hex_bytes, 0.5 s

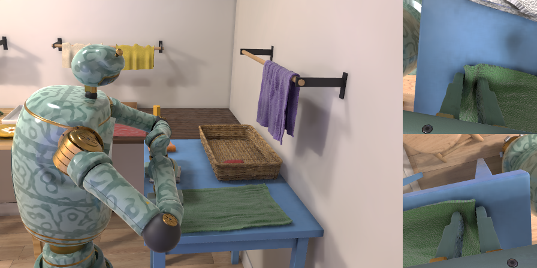R -84 701 1082, 7 100 2, -99 7 -15, 18. L -127 701 1323, 7 100 1, 99 -7 15, 18. Base. Camera 715, 1 33 94, 100 -4 0

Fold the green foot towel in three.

8007BD7FB80D8077FEF1380084E80C8037F67FDEFE800800800
